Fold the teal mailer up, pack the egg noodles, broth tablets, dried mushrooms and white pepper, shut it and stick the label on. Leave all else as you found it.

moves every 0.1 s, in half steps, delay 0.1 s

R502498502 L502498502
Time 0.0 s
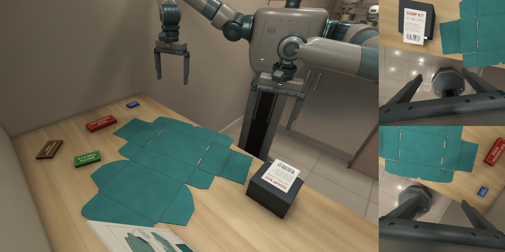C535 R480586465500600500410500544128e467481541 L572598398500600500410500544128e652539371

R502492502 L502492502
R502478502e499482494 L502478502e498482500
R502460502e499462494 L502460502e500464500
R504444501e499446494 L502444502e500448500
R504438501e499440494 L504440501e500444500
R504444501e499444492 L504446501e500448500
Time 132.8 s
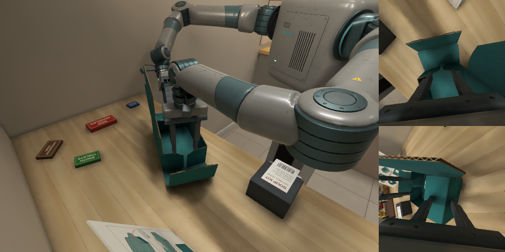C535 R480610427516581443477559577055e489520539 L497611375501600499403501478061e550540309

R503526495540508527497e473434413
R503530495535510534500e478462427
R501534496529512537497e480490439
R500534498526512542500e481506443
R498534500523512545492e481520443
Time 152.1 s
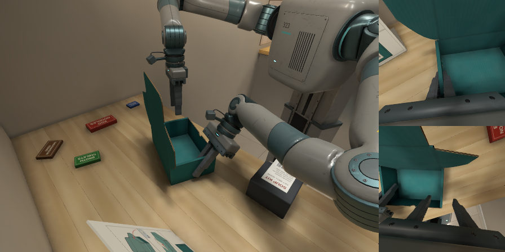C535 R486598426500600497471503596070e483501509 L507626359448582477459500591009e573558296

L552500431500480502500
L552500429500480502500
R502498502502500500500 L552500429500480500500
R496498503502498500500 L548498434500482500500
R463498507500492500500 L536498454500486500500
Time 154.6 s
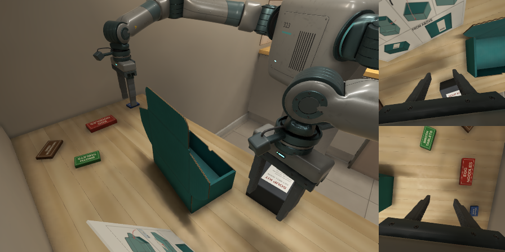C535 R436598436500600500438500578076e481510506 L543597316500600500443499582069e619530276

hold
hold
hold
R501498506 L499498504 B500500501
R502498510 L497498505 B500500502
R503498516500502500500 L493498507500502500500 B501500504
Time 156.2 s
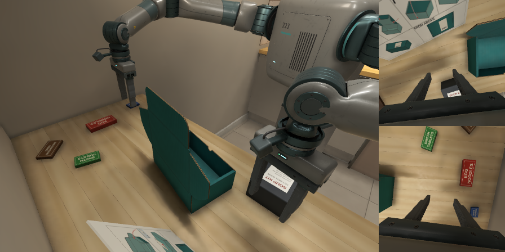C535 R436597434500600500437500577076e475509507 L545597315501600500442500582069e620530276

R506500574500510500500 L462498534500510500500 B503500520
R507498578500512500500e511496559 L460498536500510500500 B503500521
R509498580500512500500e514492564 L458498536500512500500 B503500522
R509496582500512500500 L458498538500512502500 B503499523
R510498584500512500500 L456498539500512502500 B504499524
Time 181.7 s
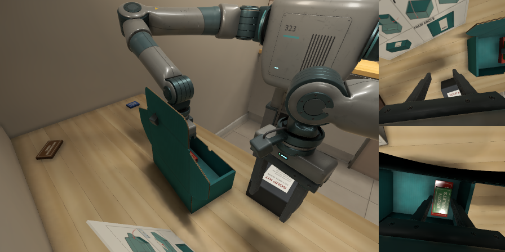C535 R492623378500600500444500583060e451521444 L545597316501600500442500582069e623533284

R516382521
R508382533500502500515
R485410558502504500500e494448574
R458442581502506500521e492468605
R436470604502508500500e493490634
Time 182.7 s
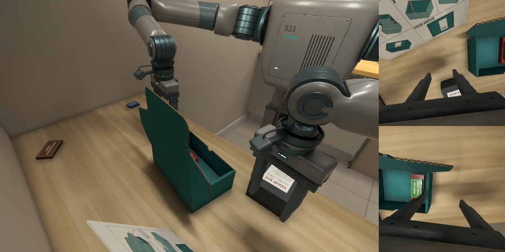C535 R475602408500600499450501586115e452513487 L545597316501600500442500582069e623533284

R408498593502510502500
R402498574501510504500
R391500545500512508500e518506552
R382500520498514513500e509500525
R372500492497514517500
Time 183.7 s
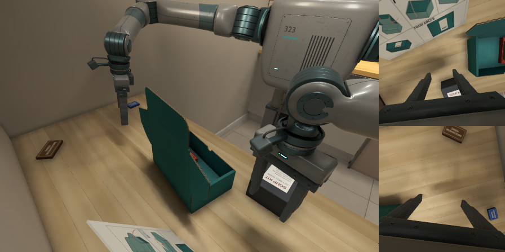C535 R428603415487599497466498594126e454516498 L545597316501600500442500582069e623533284

R356500452494514522500
R356500450494514522500
R356500450494514522500
R358500450494516520500
R358500450494516520500
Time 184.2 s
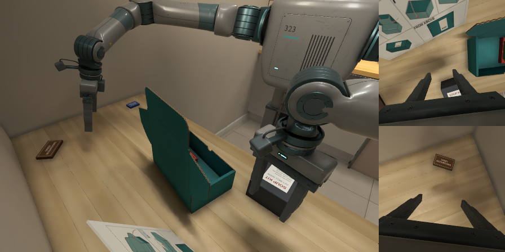C535 R399604406474597495475498597126e451515484 L545597316501600500442500582069e623533284

R358500450494516520500
R358500452494514520500
R363504453494514520500
R386526459495512517500
R414548467497510515500
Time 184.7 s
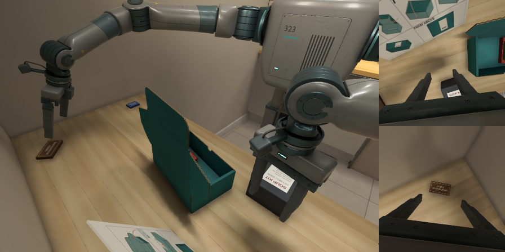C535 R372605397464593495485499599126e449520464 L544597316501600500442500582069e623533284

R451546479
R477530488
hold
hold
hold
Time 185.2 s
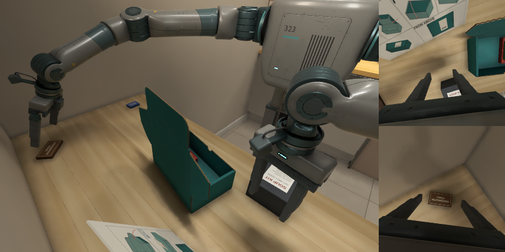C535 R365612395460592496488500599126e449525457 L545597316501600500442500582069e623533284

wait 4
R504496499
hold
hold
R499528496
R493562493500500500493
R493584495
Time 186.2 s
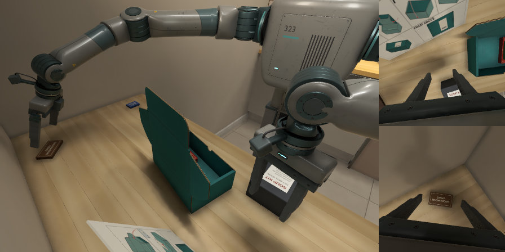C535 R365614394460591495488500599126e450528455 L545597316501600500442500582069e623533284

R497584496500500502494
R502566500
R504546501e508528476
R504526501
hold
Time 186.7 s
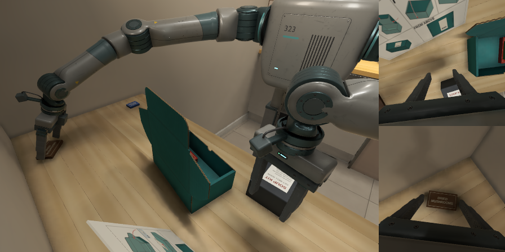C535 R364628393459591496488499599114e451535450 L545597316501600500442500582069e623533284

hold
R504498501500500500460
R502498502500500500460
R502498502500500500460
R504498501500500500490
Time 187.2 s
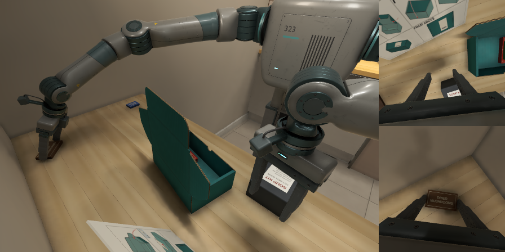C535 R364629393459591496488499599098e451536449 L545597316501600500442500582069e623533284

R504494501500500500490
R504478501500500500490
R504458501
R504424499
R504406501
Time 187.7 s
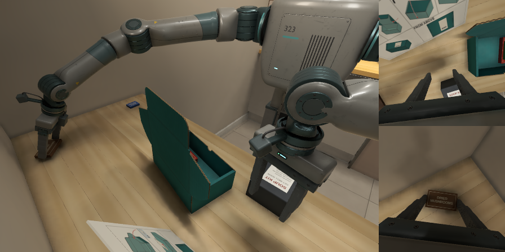C535 R364625393459591496488499599097e450533451 L544597316501600500442500582069e623533284

R504418499
hold
hold
hold
hold
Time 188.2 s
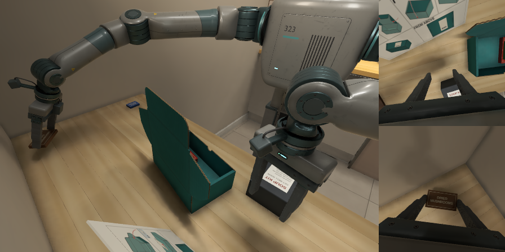C535 R364615393459591496488499599097e450527454 L544597316501600500442500582069e623533284

hold
R511456502
R522422508500498498500
R557416522501494494500
R595438537502492489500
R625468545504488487500
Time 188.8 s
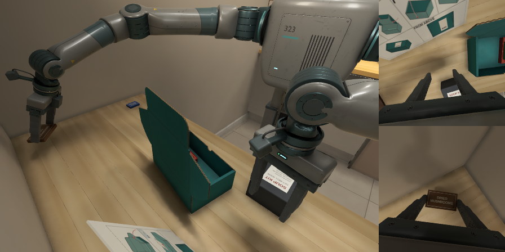C535 R368605395461592495486499599097e449520463 L545597316501600500442500582069e623533284

R640484553503488485500e504470607
R649490555505486485500e510476606
R653490554505486483500e512484597
R655492556505486483500e516488595
R655492554505486483500
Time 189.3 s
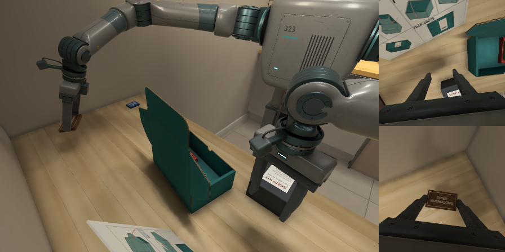C535 R394602404469595494478498597097e451515485 L545597316501600500442500582069e623533284

R655494556505486483500
R655494556505488483500
R653494556505488483500
R653494556505486483500
R653494556505486485500
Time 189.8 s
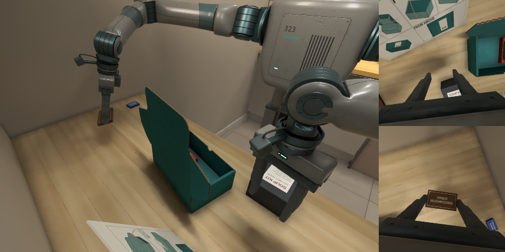C535 R424601415479598494469499595097e455516502 L545597316501600500442500582069e623533284

R651492553505486485500e520506553
R648492541505486485500
R643492526505486485500
R636494499504488487500
R625494472502490491500
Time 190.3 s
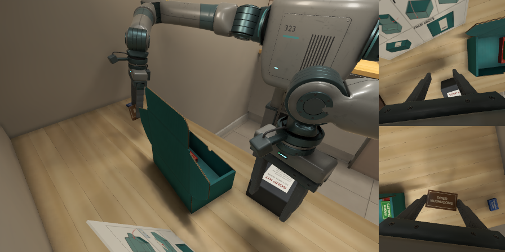C535 R452600423488599495460499592097e458517509 L545597316501600500442500582069e623533284

R617496441501490496500e469472412
R608496416500490500500
R603496397498490500500
R598496386498490502500
R597496380496492503500e475472328
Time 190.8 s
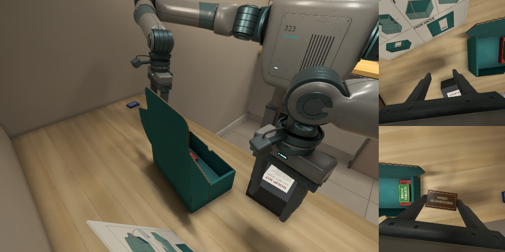C535 R473600410490599496454499589097e452511487 L545597316501600500442500582069e623533284

R597496378496492503500e486474321
R597498378496492503500e498480319
R596496376496490503500e510482319
R595496378496490503500e522484325
R595496378496490503500
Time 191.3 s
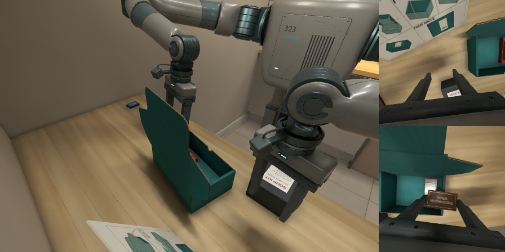C535 R491599386488599494449499586097e451507451 L545597316501600500442500582069e623533284

R595496378496492503500
R589500381495492505500
R566518400490494512500
R536538424484494521500
R504560448477496531500e533538418
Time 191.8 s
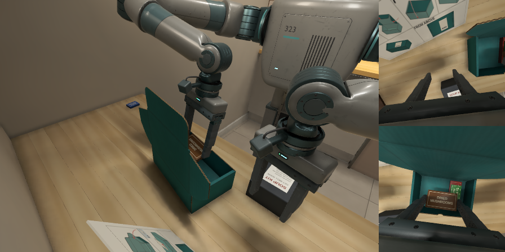C535 R507601363484598490445499583097e459508422 L545597316501600500442500582069e623533284

R485576466474498535500
R482600481479500528500
R488616492
R495612497
R498592502
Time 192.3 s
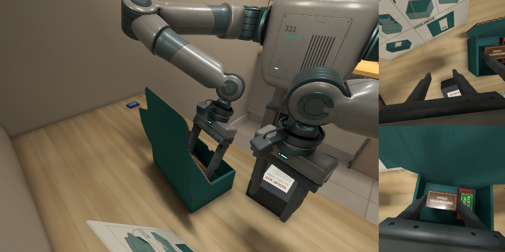C535 R505618357467592478445499583097e463522412 L545597316501600500442500582069e623533284

R501558504
R501530504498498500513
R502510502
R500500502
R502498502500500500500
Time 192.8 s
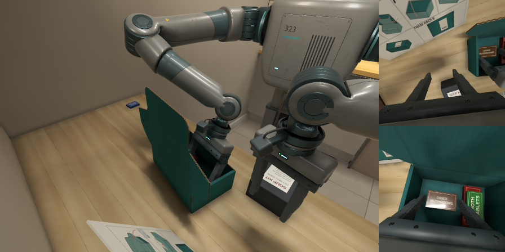C535 R505628357466591477444500583110e463528412 L545597316501600500442500582069e623533284

hold
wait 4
R500498502
R499500504
hold
hold
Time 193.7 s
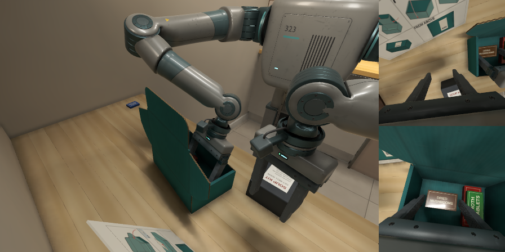C535 R504628357466591477444500583110e463528412 L545597316501600500442500582069e623533284

hold
hold
R507456507508500488500e492454512 Le498502500
R514412512516500477500
R519374515522500467500
R521366523525500463496
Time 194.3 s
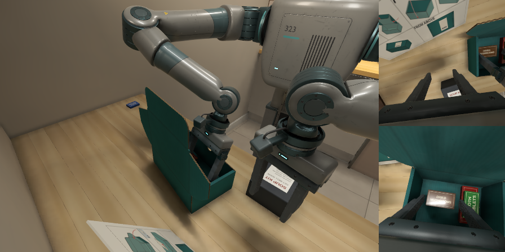C535 R506619358474595483444500583110e462518416 L545597316501600500442500582069e623533284

R504386542522506465500
R482414565517512472495
R456448592510518480500
R437472610507520484495e456488641
R427488622506524487500
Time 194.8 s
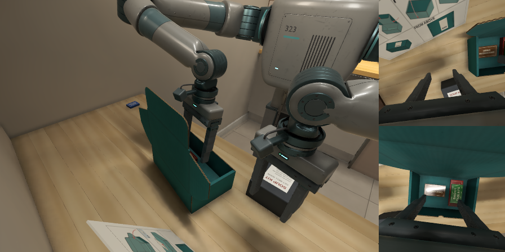C535 R501603371491599495450500587096e455508435 L545597316501600500442500582069e623533284

R422494625506524489495
R422498627506526491500
R422498625506524491497e485512666
R422498625505528493500
R422498625506530497500
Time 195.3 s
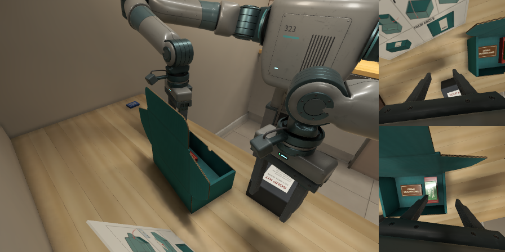C535 R486602395498600498466501594088e450510468 L545597316501600500442500582069e623533284

R420500625504534501500
R420502625505538505500
R418502624503540507500e531524643
R418502624504542509500e537526642
R418502624504542509500e544530636
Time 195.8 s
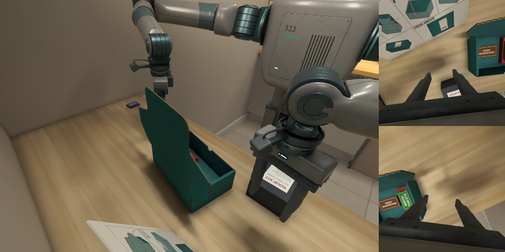C535 R469603419496600501490499599088e454515499 L545597316501600500442500582069e623533284

R418502626504542509500e551534627
R418504626504544509500
R418504624502544512500
R418504624504542511500
R418502626504542511500
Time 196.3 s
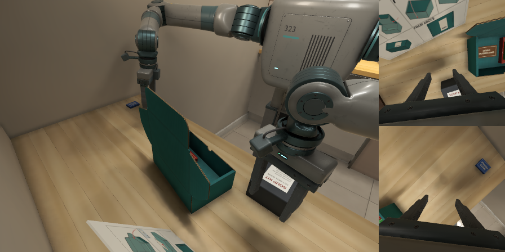C535 R453604443491600504519498598088e466523524 L545597316501600500442500582069e623533284

R418502626504542509500
R418502626504542509500
R418502626504542509500
R418502626502542512500e553530555
R418502626502542512500e547530546
